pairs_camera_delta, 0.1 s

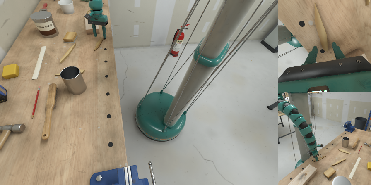R -259 -380 867, -8 68 73, -98 -16 5, 49. Camera 1406, 6 -59 -80

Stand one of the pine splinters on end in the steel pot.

position x=-1 y=+4 z=+4
